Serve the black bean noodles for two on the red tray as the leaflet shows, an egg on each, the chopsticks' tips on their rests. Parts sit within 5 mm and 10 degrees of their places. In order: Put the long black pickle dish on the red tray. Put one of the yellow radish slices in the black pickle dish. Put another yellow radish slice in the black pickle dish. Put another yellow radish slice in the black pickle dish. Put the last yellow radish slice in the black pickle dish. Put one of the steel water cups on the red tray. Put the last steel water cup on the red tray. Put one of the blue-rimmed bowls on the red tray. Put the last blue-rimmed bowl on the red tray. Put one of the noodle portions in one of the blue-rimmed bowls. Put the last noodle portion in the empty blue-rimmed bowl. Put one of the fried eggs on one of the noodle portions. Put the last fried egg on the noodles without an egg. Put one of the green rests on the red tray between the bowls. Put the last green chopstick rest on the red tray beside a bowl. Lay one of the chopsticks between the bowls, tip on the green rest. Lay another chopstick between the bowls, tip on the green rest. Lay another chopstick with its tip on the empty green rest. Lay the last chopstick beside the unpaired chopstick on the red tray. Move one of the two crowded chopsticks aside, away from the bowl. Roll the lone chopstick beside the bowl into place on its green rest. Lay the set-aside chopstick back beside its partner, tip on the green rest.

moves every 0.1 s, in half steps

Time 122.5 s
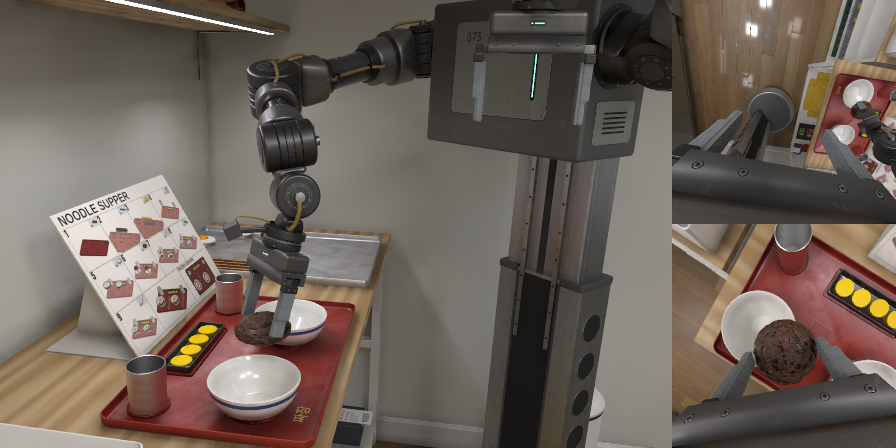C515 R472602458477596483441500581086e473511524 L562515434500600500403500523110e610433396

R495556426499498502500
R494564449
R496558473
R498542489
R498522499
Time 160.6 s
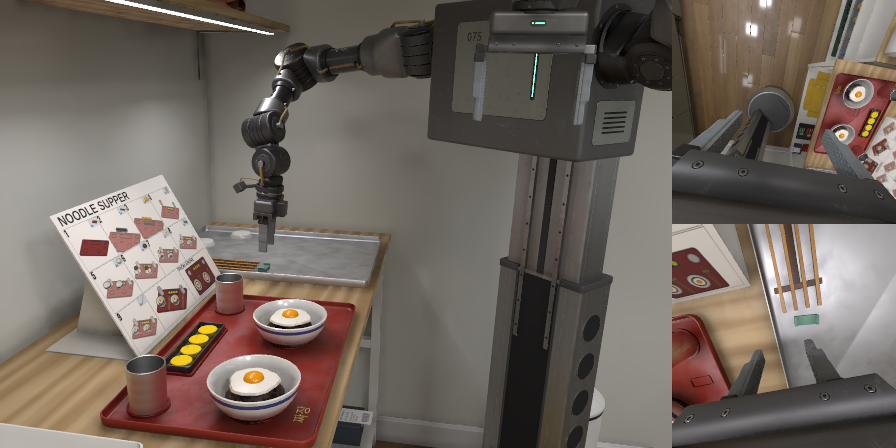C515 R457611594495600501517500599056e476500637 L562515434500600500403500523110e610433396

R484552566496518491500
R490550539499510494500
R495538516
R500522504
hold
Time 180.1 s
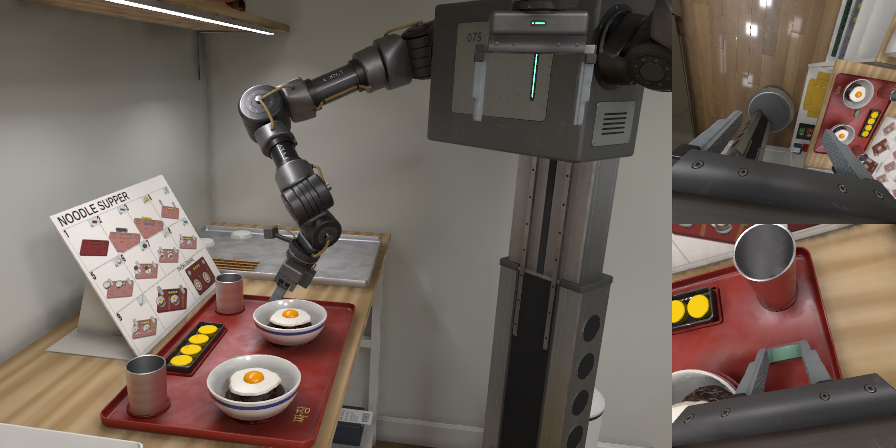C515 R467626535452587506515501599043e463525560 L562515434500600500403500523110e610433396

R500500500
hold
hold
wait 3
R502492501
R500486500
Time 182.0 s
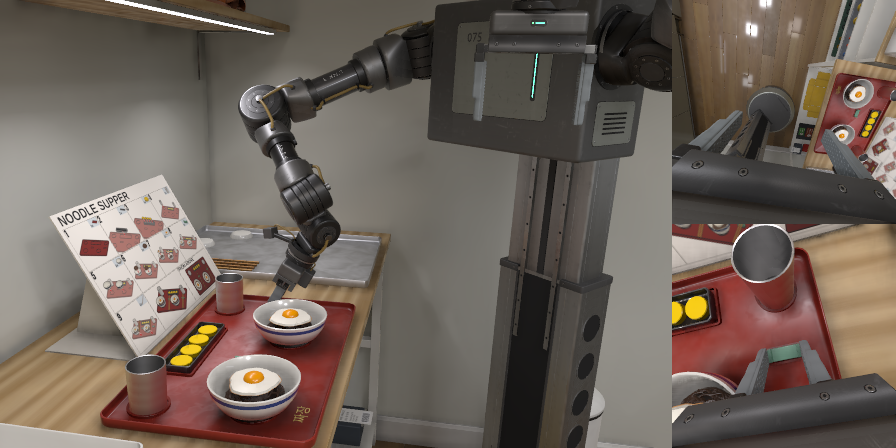C515 R467626536452588508515500599043e463525560 L562515434500600500403500523110e610433396

hold
hold
hold
hold
hold
R500492500
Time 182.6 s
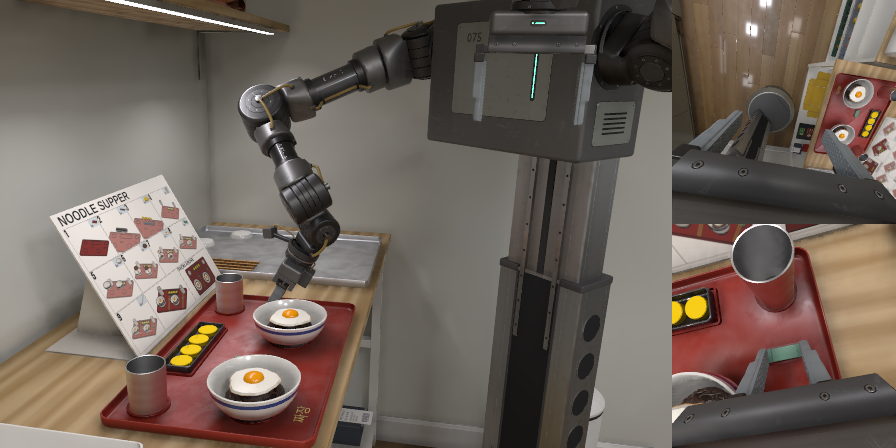C515 R467626536453588508515500599043e462525561 L562515434500600500403500523110e610433396

R500486500
R500488500
hold
hold
hold
R501502498
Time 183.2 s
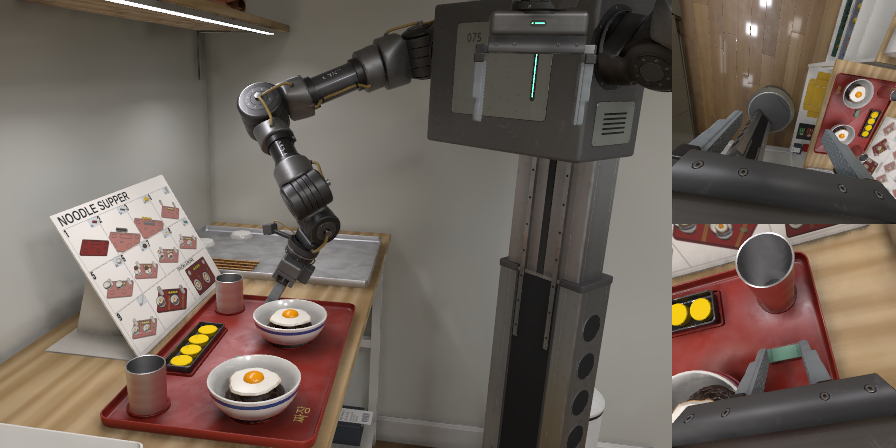C515 R467624536453588507515500599043e462524561 L562515434500600500403500523110e610433396

R504506498
R504510498
R503510499
R502508501
R500506500
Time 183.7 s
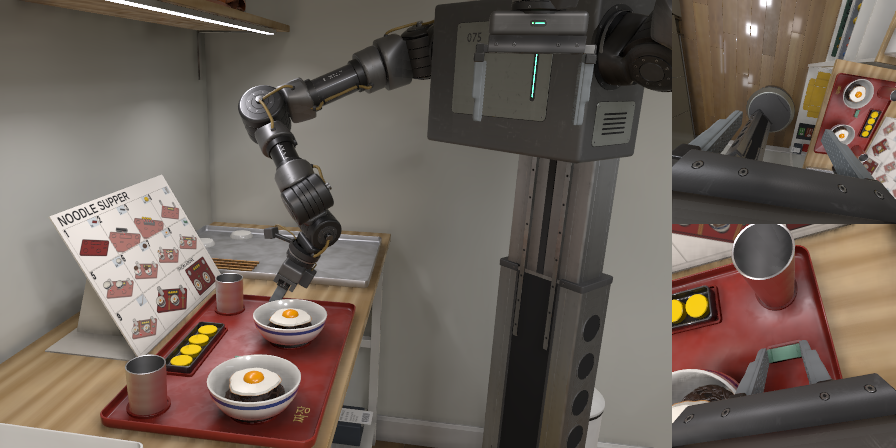C515 R467626535453588508515500599043e463525560 L562515434500600500403500523110e610433396

R500500500
hold
hold
hold
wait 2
R500492500
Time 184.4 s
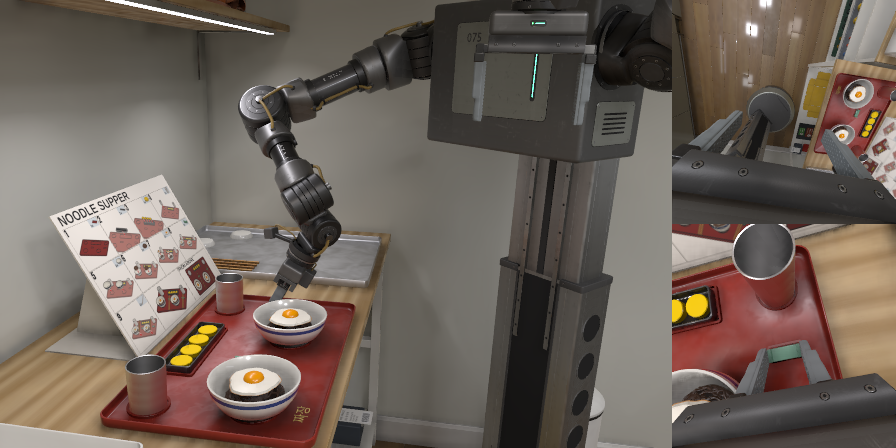C515 R467626535453588507515500599043e463525560 L562515434500600500403500523110e610433396

R500486500
R500488500
hold
hold
hold
R499502502
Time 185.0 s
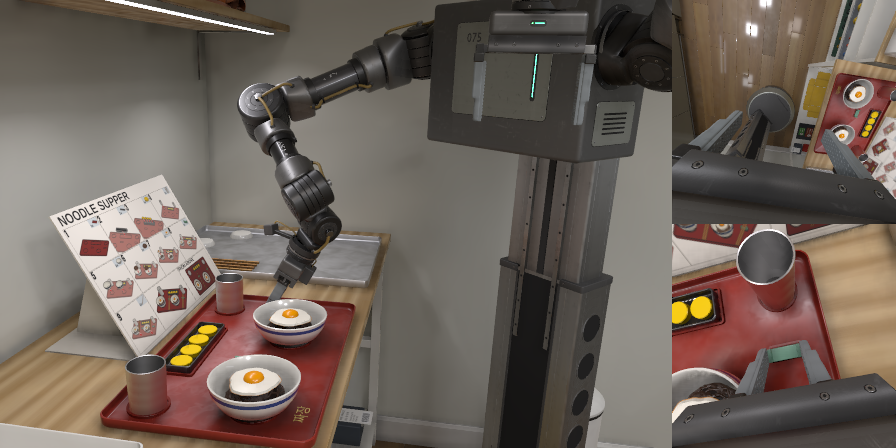C515 R467624535453588507515500599043e462524560 L562515434500600500403500523110e610433396

R498506503501498503500
R498510503
R499510502
R502508501
R502506501
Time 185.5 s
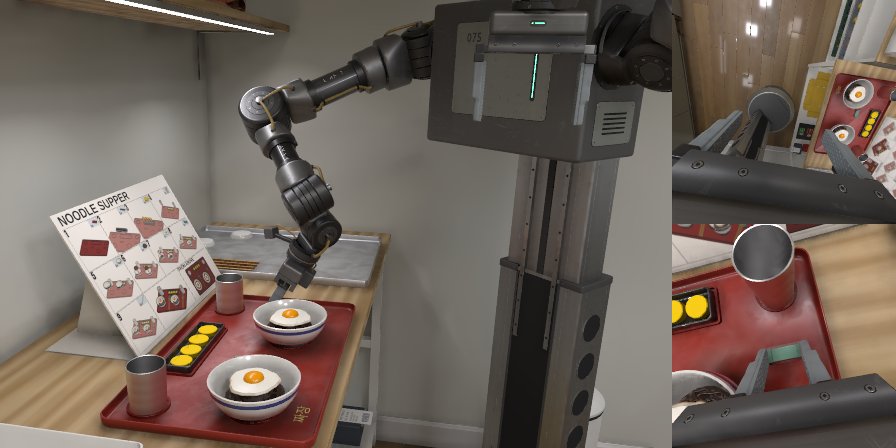C515 R467626536452587507515500599043e463526560 L562515434500600500403500523110e610433396

hold
hold
R500500500500500500510
R500500500500500500507
hold
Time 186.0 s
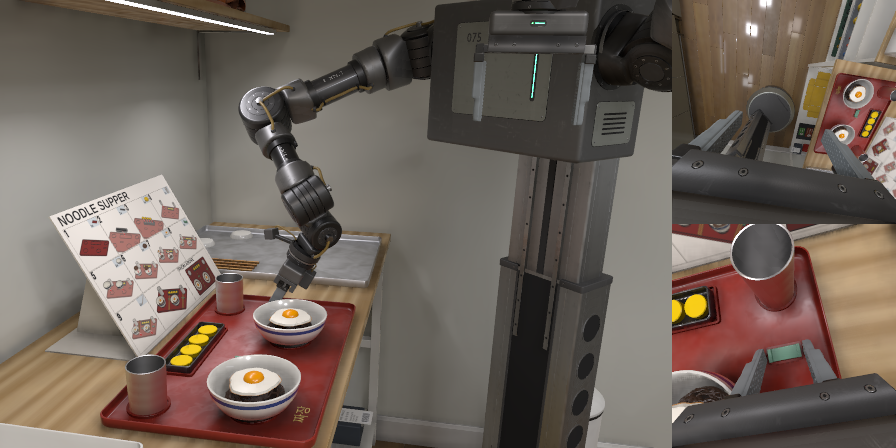C515 R467627536452587507515500599050e463526560 L562515434500600500403500523110e610433396

hold
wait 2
R500484500
R499466502500500500461
R495446508499500497500
R488434519e475440517
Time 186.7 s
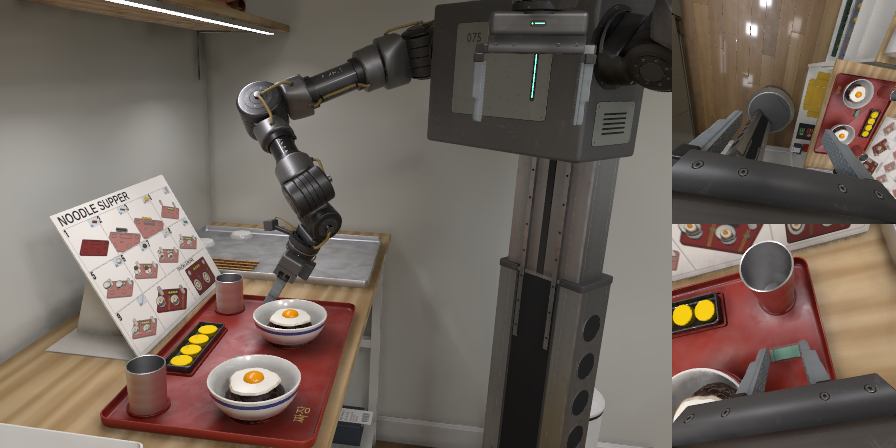C515 R467620536453588507514500599035e461522562 L562515434500600500403500523110e610433396

R477430540500500493500e469424552
R466436561499502490500e469426601
R456452576497502486500e482436643
R451470585498500485500e500450661
R448482590498500485500e515456659
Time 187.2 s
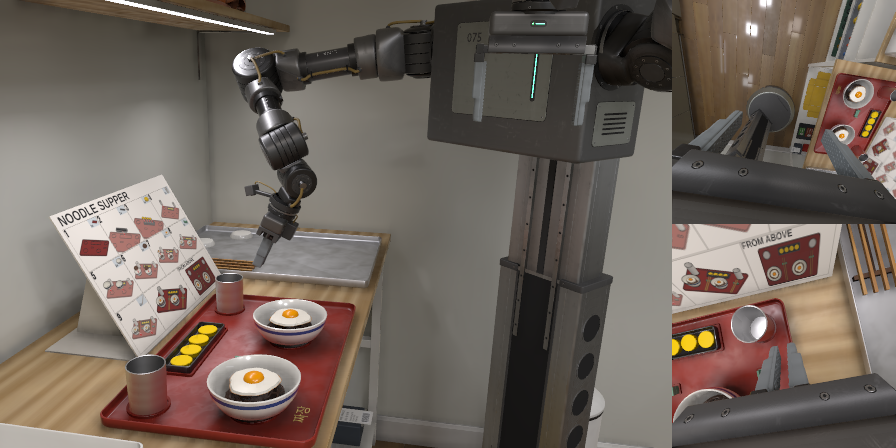C515 R457606553461592506515500599011e456504589 L562515434500600500403500523110e610433396

R448490590496500483500
R448494585496500483500
R449498588498500485500
R448500590498500485500
R448502590496500483500
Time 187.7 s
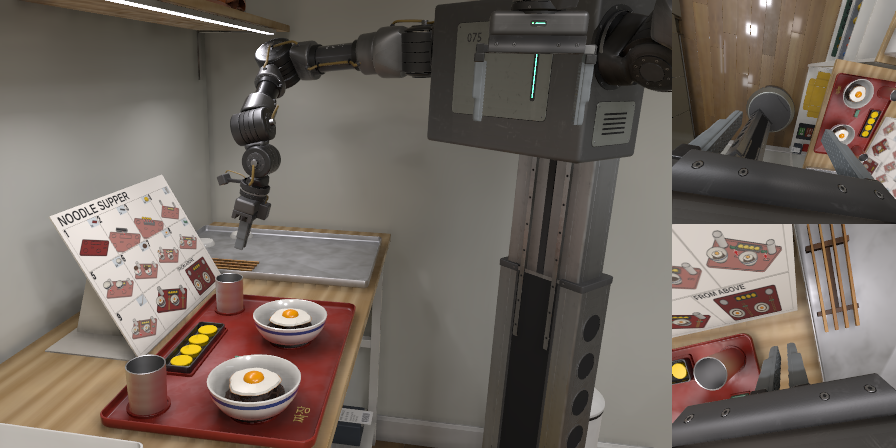C515 R443604576476597504515500599011e466498622 L562515434500600500403500523110e610433396

R448502590496500483500
R448502590498500485500
R449504588497500486500
R450512587497500486500
R450524587498500485500
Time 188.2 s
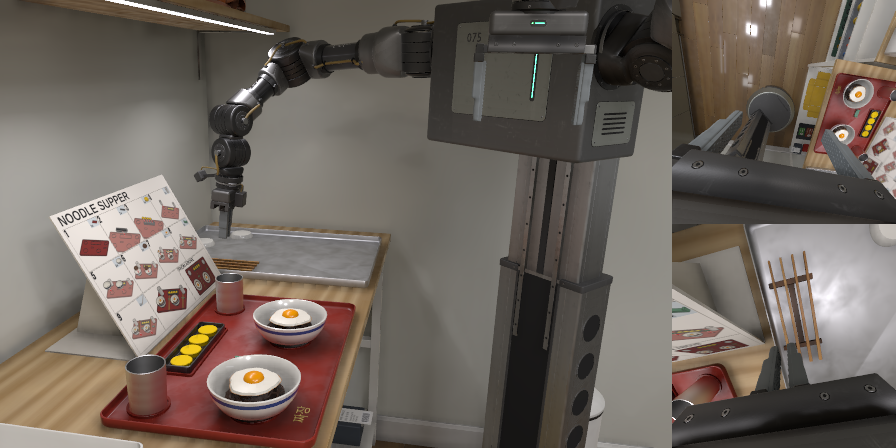C515 R429606601490600501515501599011e471497631 L562515434500600500403500523110e610433396

R451534580500500486500
R461546565499502490500
R471554546500502493500
R486552526500500496500
R495540511
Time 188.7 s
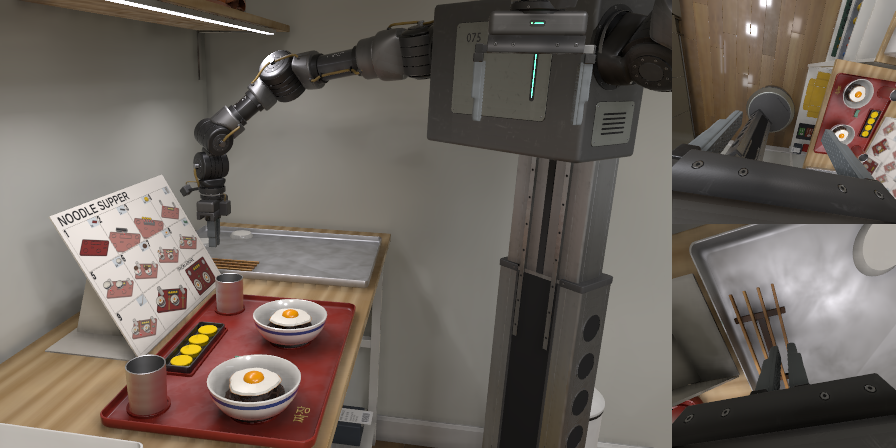C515 R420617615500600500516500599011e467506621 L561515434500600500403500523110e610433396

R500520504
hold
R500500500
hold
R503500499
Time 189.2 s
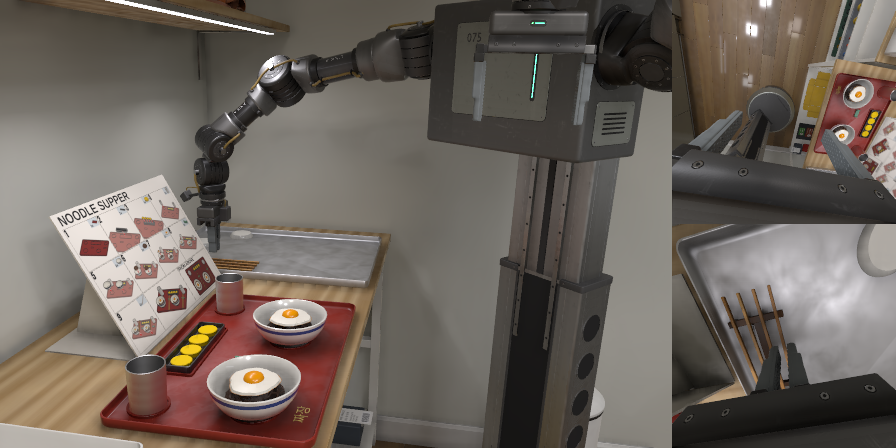C515 R420621616500600500516500599011e466508620 L562515434500600500403500523110e610433396

R517502496
R529502495
R535502494
R535506494
R522516495
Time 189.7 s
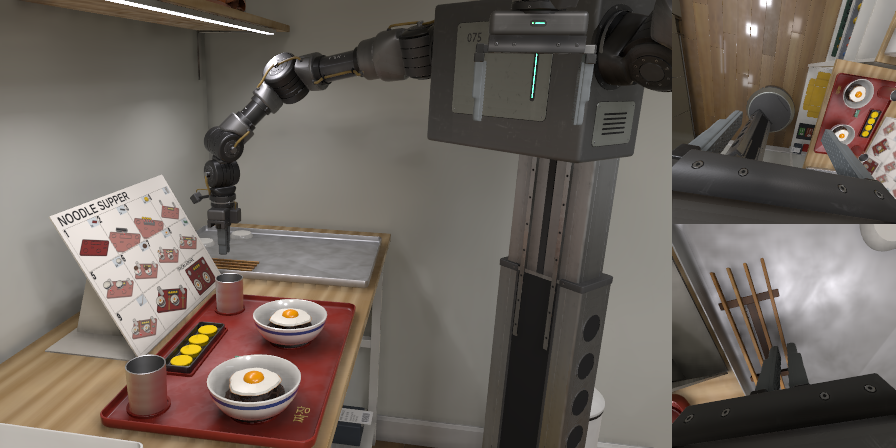C515 R427622615500600500516500599011e469507625 L562515434500600500403500523110e610433396

R508524498
R501522498
R500514500
R499508502
R502506501
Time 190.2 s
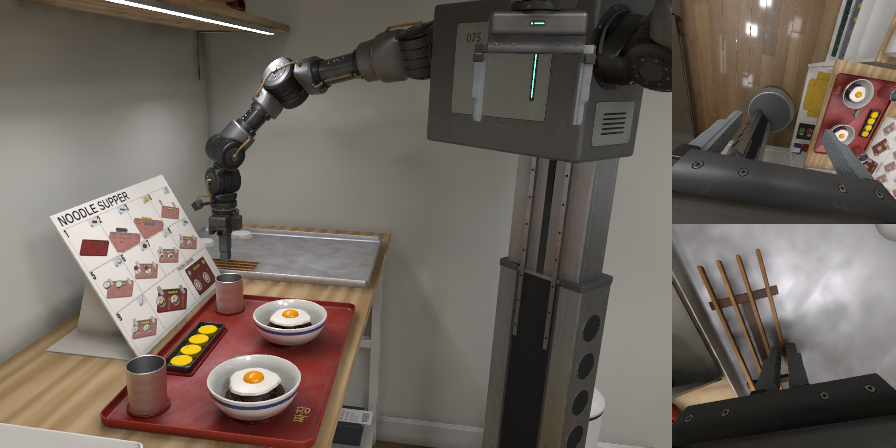C515 R428627615500600500516500599011e469510624 L562515434500600500403500523110e610433396

hold
hold
R498500499500500500495
hold
R500502500
hold
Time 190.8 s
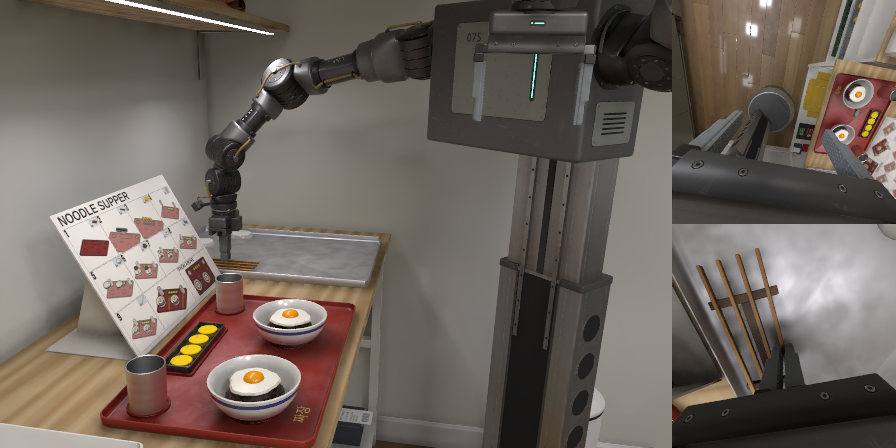C515 R427627615500600500516500599005e469510623 L562515434500600500403500523110e610433396

hold
hold
R500484500
R501466498
R506442494
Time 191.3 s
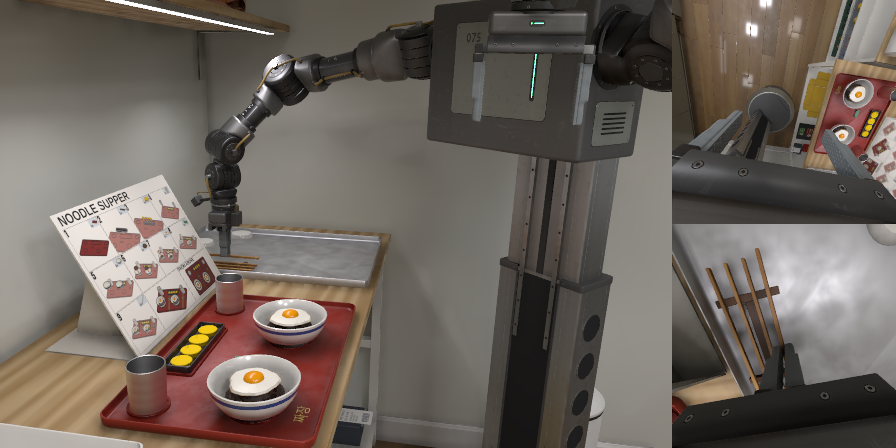C515 R428622615500600500516500599005e469508625 L561515434500600500403500523110e610433396

R515428488
R528420471
R543420454500500500500
R555434440
R563452431500500500500
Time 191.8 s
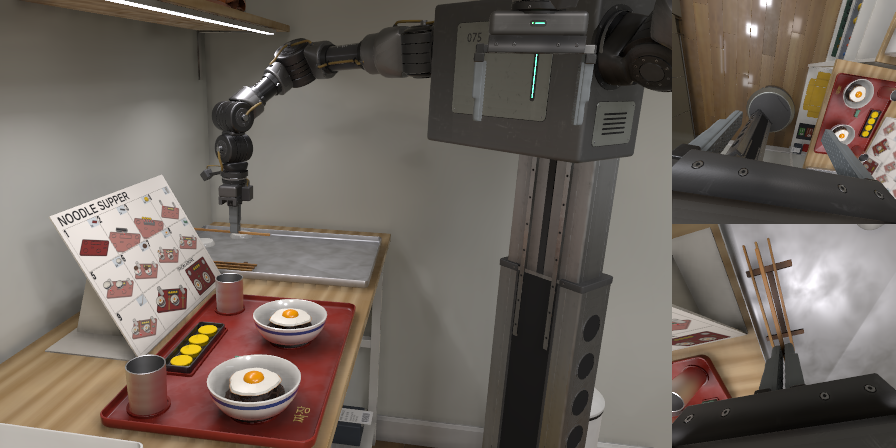C515 R438603604499600500516500599005e475497636 L562515434500600500403500523110e610433396

R568466423
R568478420500500500500
R567488417
R569496414e471504460
R564498410500500500500e461502442
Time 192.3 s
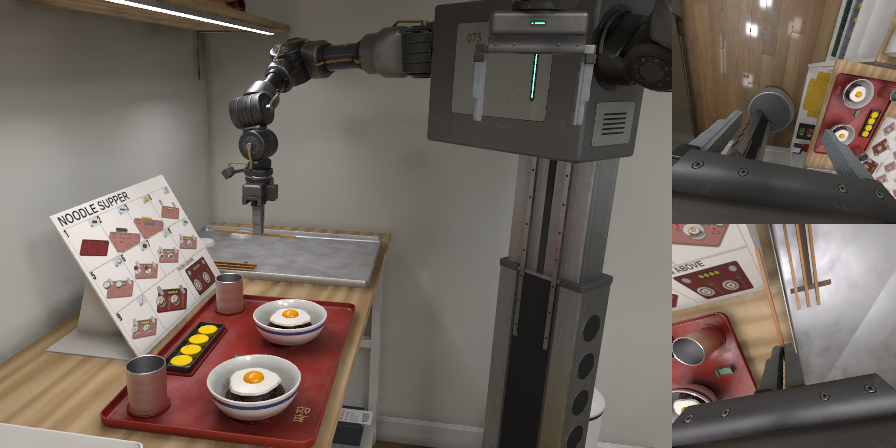C515 R456599582498600500516500599005e472496633 L562515434500600500403500523110e610433396

R560500410
R556500408
R553500406500500500500
R548500402
R542500401
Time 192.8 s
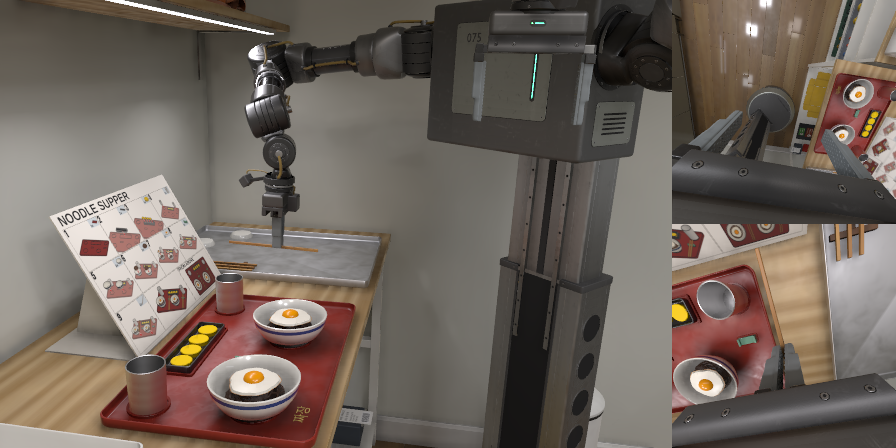C515 R470599556497600500516500599005e461500611 L562515434500600500403500523110e610433396

R538500396500498500500e466510381
R532500394e474506377
R524500395
R520500394499500502500
R516500394
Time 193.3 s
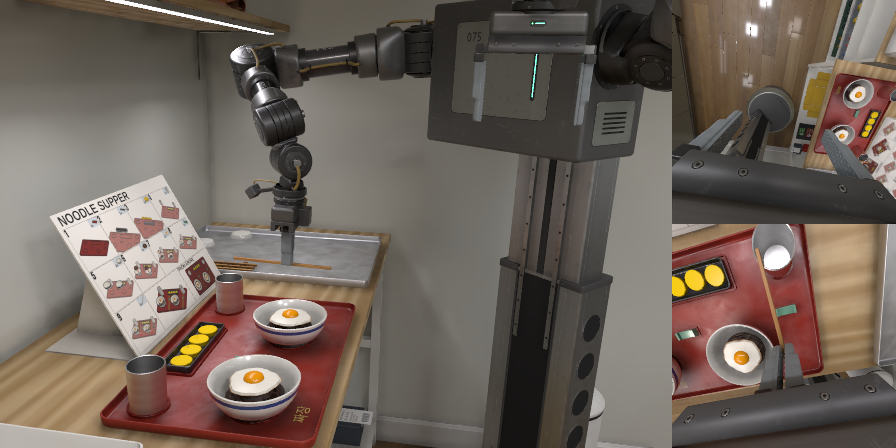C515 R477599528496600500515500599005e455502579 L562515434500600500403500523110e610433396

R508498394
R505500392
R500502391501500503500
R498506392e524498395
R495510392
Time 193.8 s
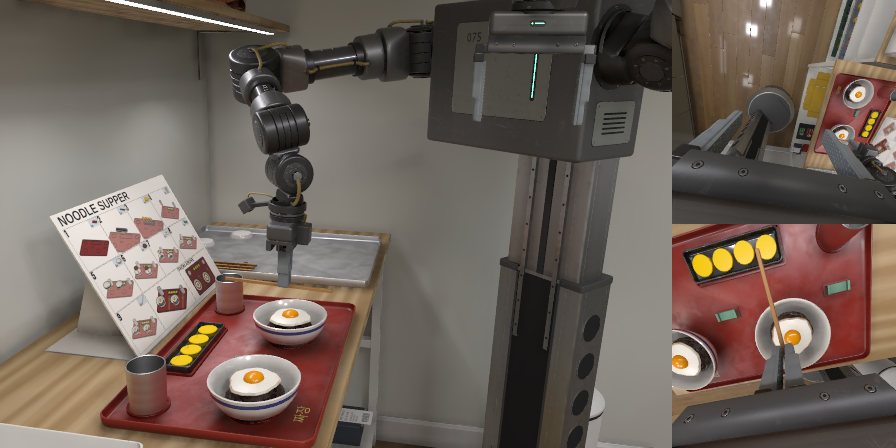C515 R477600499495600501515500599005e459504551 L562515434500600500403500523110e610433396

R491520395
R492534400499500502500
R491550409
R491564421
R492574442
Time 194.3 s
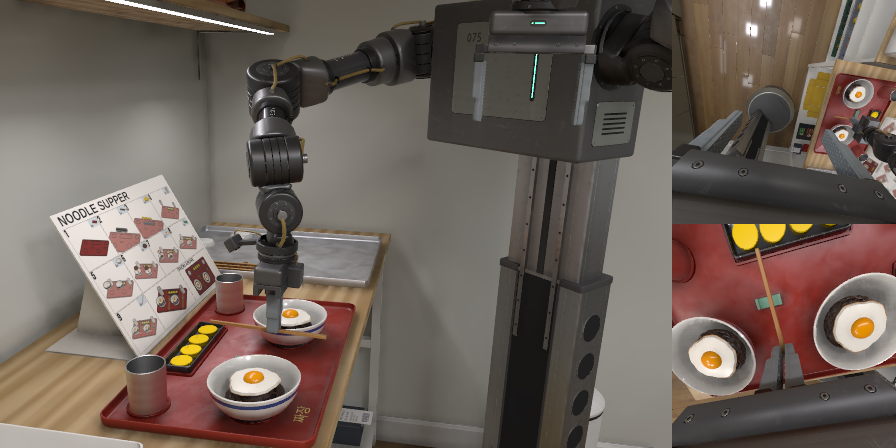C515 R475612475495600501515499599005e471511528 L562515434500600500403500523110e610433396

R494574465
R496562483
R498542496
R499524502
hold
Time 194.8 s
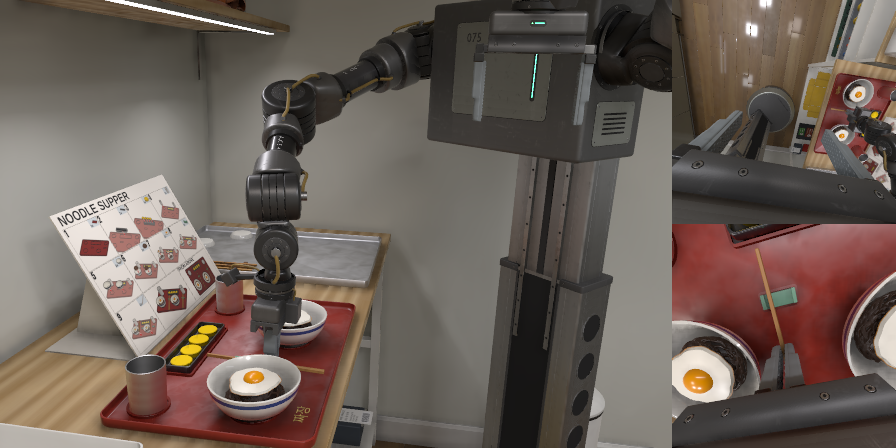C515 R475624471495600501515500599005e479521521 L562515434500600500403500523110e610433396

hold
hold
R500508500
R499516502
R501516503
R500512500502500501504
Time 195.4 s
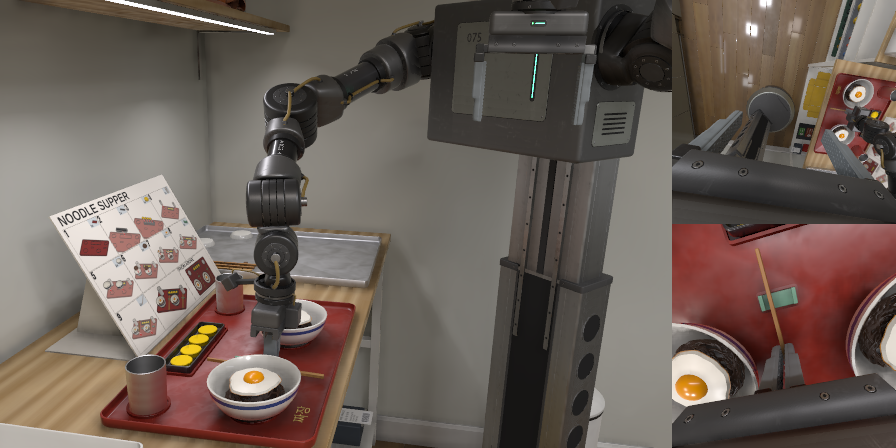C515 R475626471494600501515500599005e480523521 L562515434500600500403500523110e610433396

R500508500
hold
hold
hold
hold
hold
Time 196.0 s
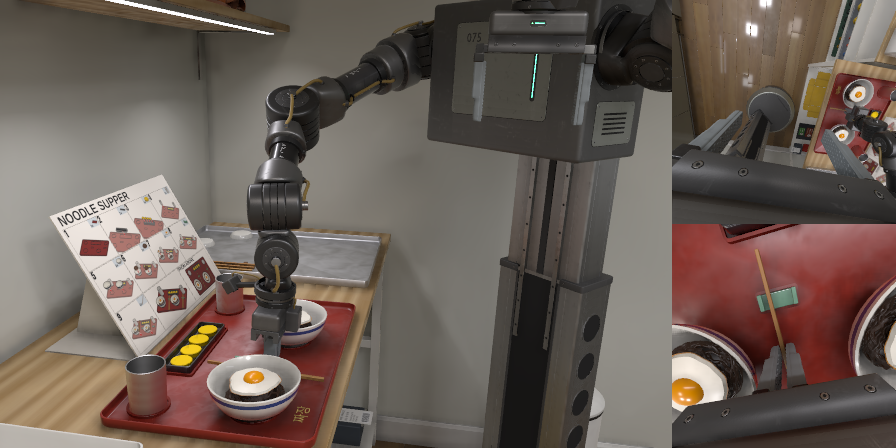C515 R475627471494600501515500599008e481523521 L562515434500600500403500523110e610433396

R500482500
R500462500500500500503
R500438504
R498420515e460442526
R495406530498500499500e449432539
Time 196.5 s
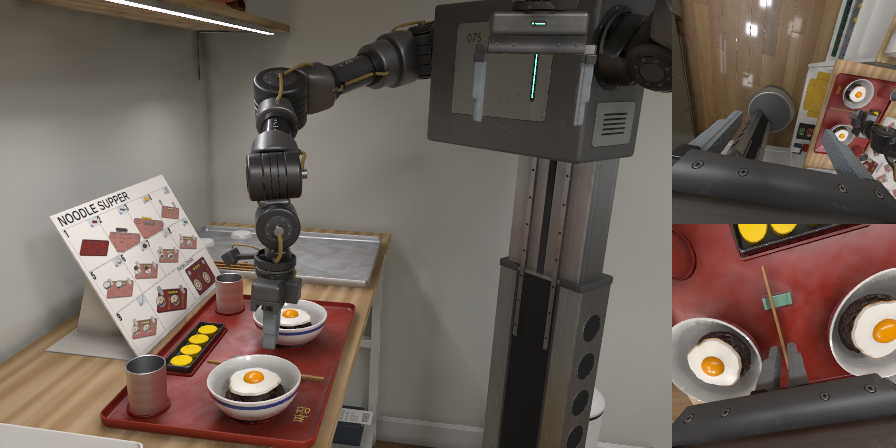C515 R474613473494600501515500599011e475515524 L562515434500600500403500523110e610433396

R493406548e447432554
R489416569
R486432586
R483450601
R482466607
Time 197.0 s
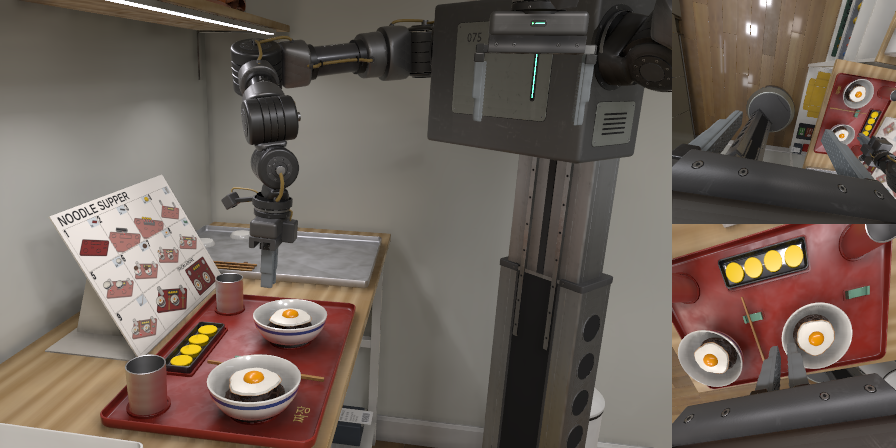C515 R472595491494600500515501599011e461501544 L562515434500600500403500523110e610433396

R479482612502502497500
R477492614
R476498613499500497500
R474500612e488488611
R471500609501500498500
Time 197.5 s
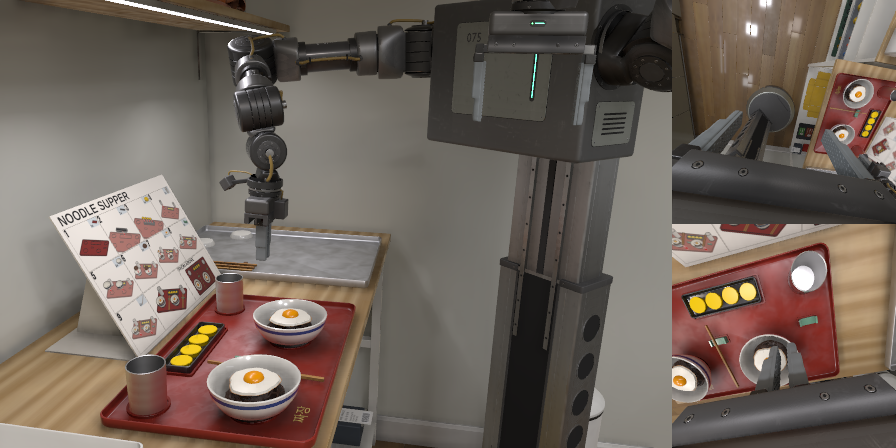C515 R464593524495600500515501599011e454498574 L562515434500600500403500523110e610433396

R469498608
R466500606501500498500
R462500604499500497500
R458500606
R457500605
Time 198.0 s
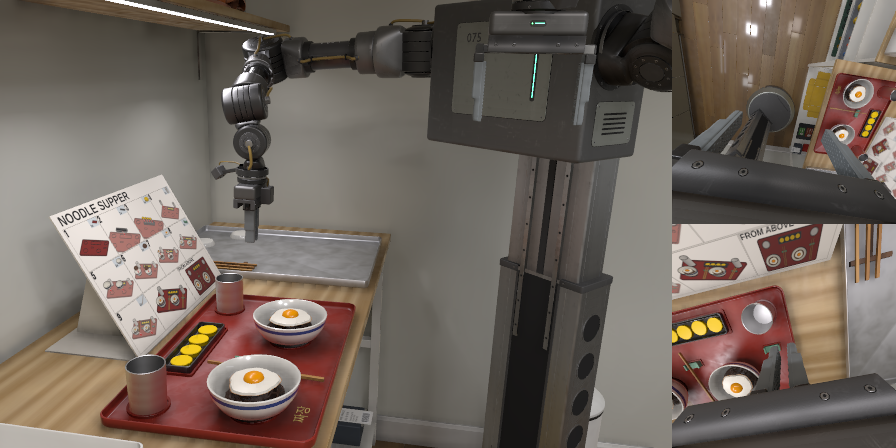C515 R455592550497600500515501599011e458496604 L562515434500600500403500523110e610433396

R452500602501500498500e529486585
R449500598
R448500597
R445500598500502500500
R443500597
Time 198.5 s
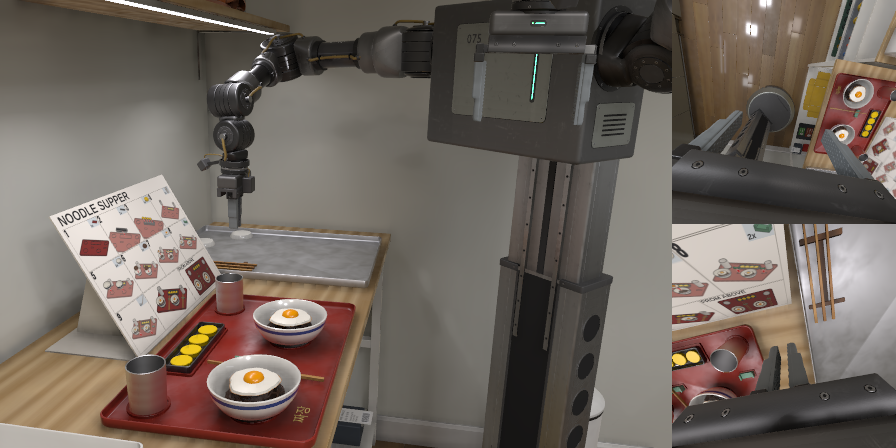C515 R440593579498600500516500599011e467494624 L562515434500600500403500523110e611433396

R442500596501500498500
R440500594
R438500593500500500500e506494516
R438510591
R440524583500500500500
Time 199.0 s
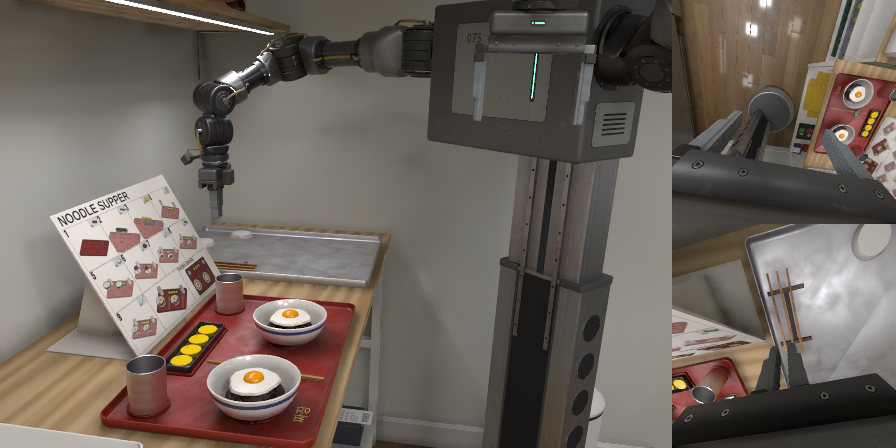C515 R424594604500600500516501599011e471493631 L562515434500600500403500523110e610433396

R460560560
R476588534
R490598512
R496590502
R501570498
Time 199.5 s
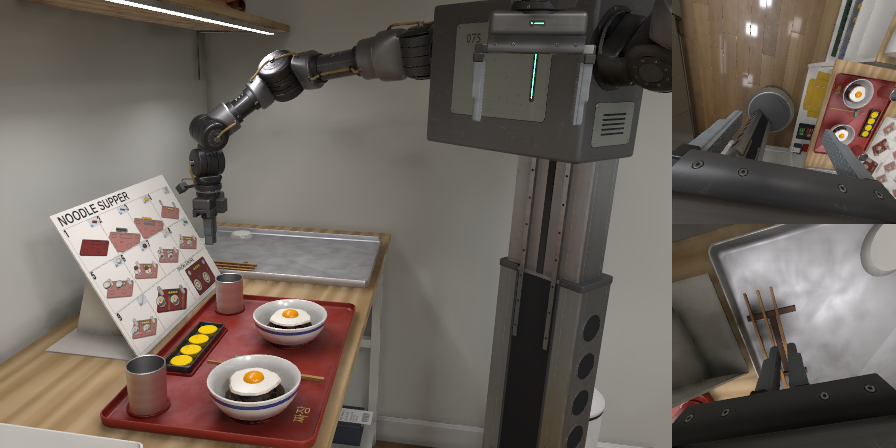C515 R419616611500600500516500599011e466505621 L561515434500600500403500523110e610433396

R504550498
R504526498
hold
hold
hold
R515500495
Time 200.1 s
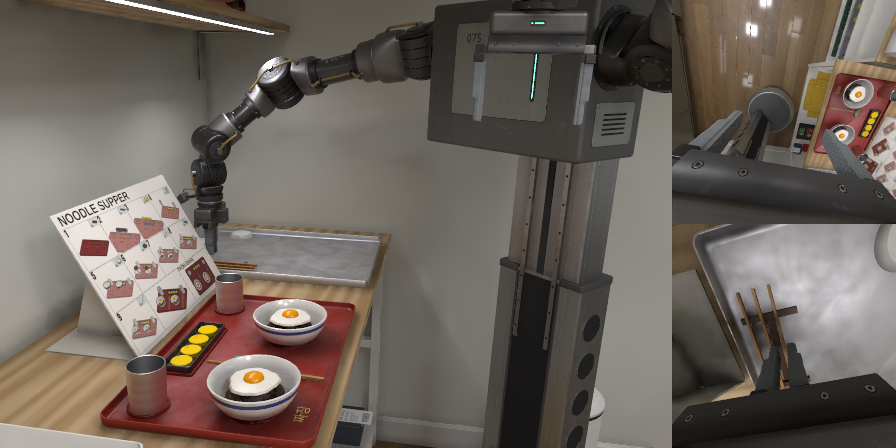C515 R419621611500600500516500599011e466510619 L562515434500600500403500523110e610433396

R530502493
R537504495
R535506496
R523516498
R508524498
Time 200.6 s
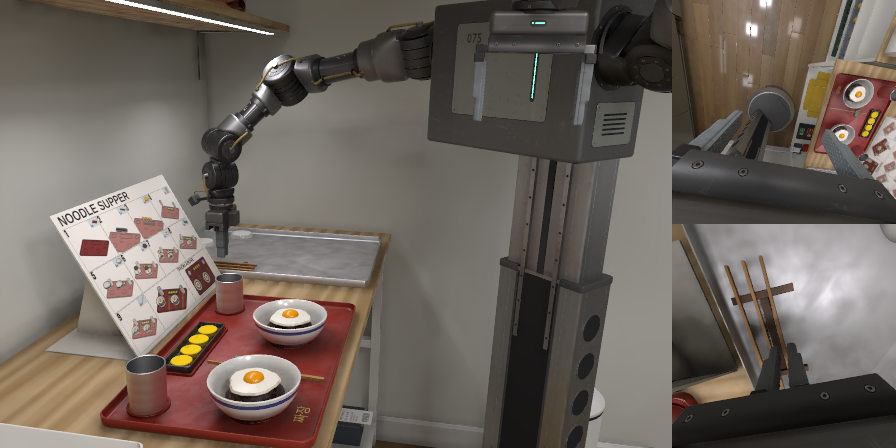C515 R427622610500600500516500599011e468509624 L562515434500600500403500523110e610433396

R499522497
R499514497
R500508500
R502504501
R502502501
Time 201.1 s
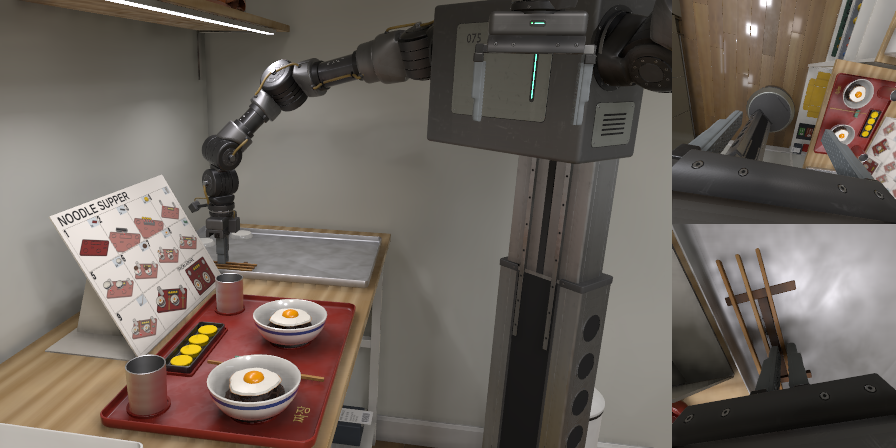C515 R427627610500600500516500599011e468511622 L562515434500600500403500523110e610433396

hold
R500502500500500500495
hold
hold
hold
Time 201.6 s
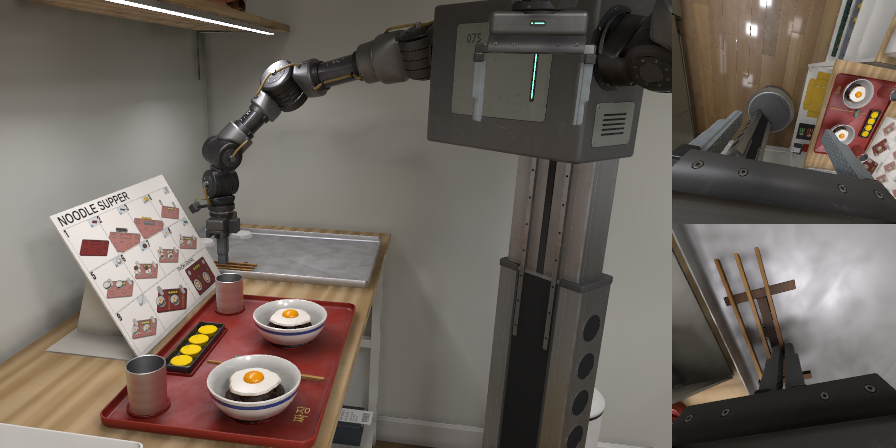C515 R427627610500600500516500599005e468511622 L562515434500600500403500523110e610433396

hold
hold
R500484500
R500466500
R505442496
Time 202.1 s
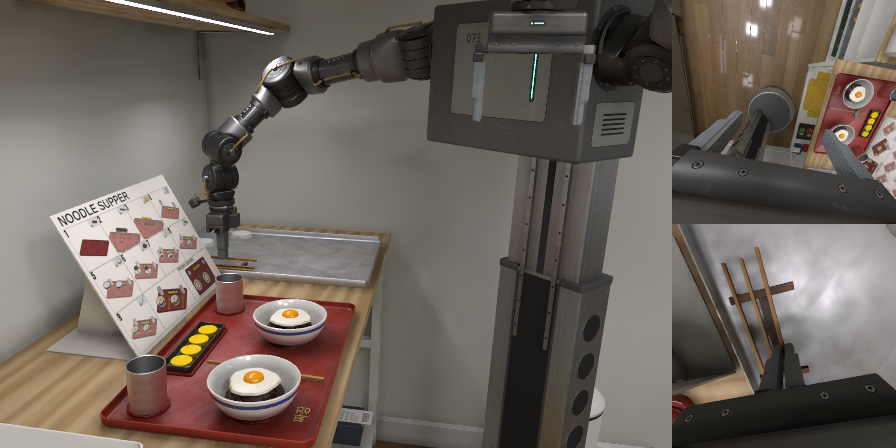C515 R427624610500600500516500599005e469509624 L561515434500600500403500523110e610433396

R509424489e510448533
R520412480
R534410469497500501500
R547420456
R559432445496500500500
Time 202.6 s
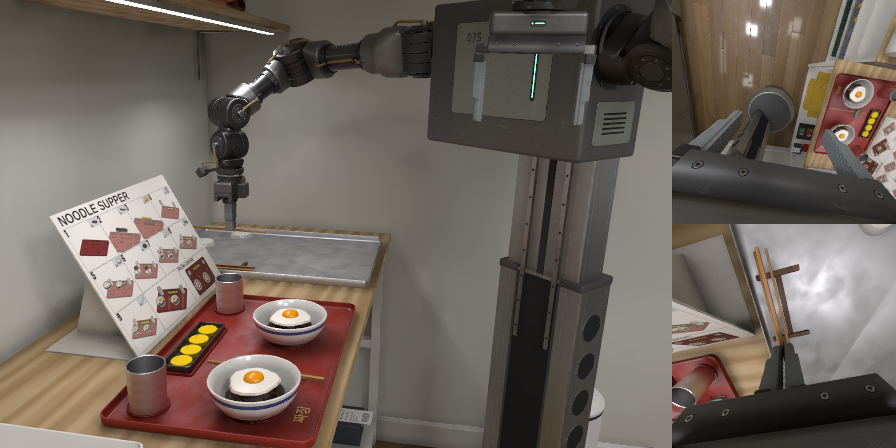C515 R435600601498600498516502599005e474497635 L562515434500600500403500523110e610433396

R566450433496500500500
R571466426494500501500
R572478420494500501500
R572486420494500501500
R571494415494500501500e476498471
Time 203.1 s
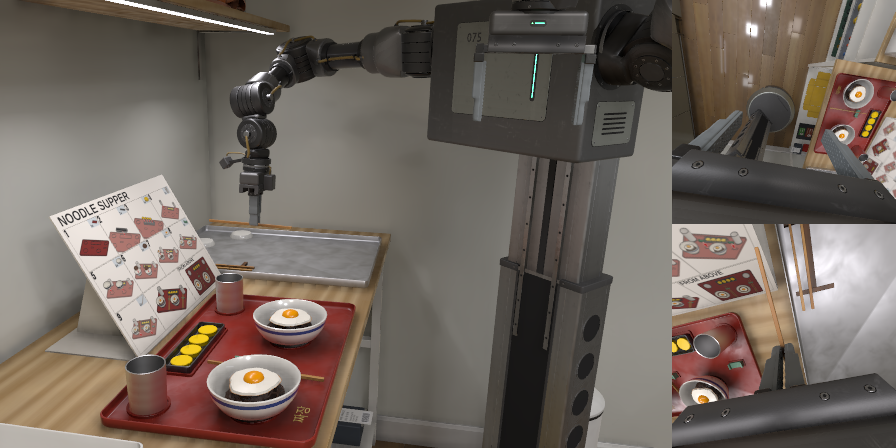C515 R454593581496600494516507599005e476495637 L562515434500600500403500523110e610433396

R566498414493500500500
R562500409493498500500
R558502409494498501500
R552500403494500501500
R546500401494500501500
